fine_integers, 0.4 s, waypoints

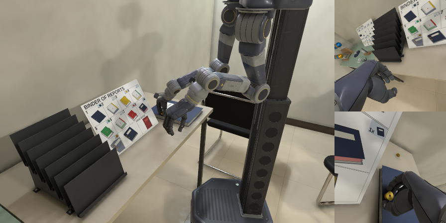R 462 -204 44, -1 0 -100, 63 -78 -1, 27, tips 18 25 124, 21 68 126, 4 65 126, -13 63 121, -28 64 109. L 344 301 240, 0 0 -100, -97 -26 0, 20, tips 15 -29 124, 21 -64 126, 4 -64 125, -12 -65 122, -28 -67 109. Base. Camera 296 1095 739, 9 -88 -47, -100 -10 -1
46197,-20354,4360,-29599,-10392,206,2698,1769,2474,12444,2101,6814,12569,387,6532,12556,-1273,6265,12146,-2777,6437,10933,34411,30142,24034,24926,-19084,-41,1994,1507,-2943,12425,2099,-6425,12553,409,-6448,12533,-1250,-6497,12171,-2765,-6721,10916,0,0,0

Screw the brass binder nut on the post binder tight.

46085,-20160,4542,-25562,-18214,29,3137,1569,2374,12444,2102,6940,12566,440,7024,12521,-1270,6978,12142,-2770,7215,10923,34266,30117,24101,24933,-19087,-22,1941,1511,-2975,12439,2096,-6473,12552,411,-6403,12550,-1251,-6493,12174,-2759,-6708,10914,5,4,-2
